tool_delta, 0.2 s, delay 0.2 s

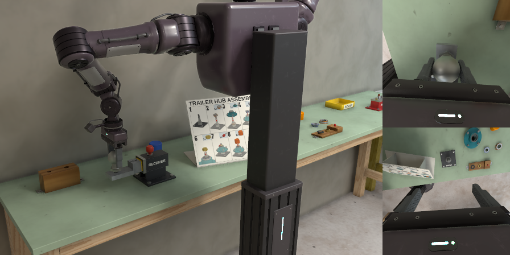R 418 119 1810, 0 100 0, 84 0 55, 110. L -269 551 1296, 0 100 0, -58 0 81, 50. Base. Camera 658, 0 31 95, 100 0 0

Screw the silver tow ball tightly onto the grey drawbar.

R500500500500500500500 L500500500501500534513 B500500500
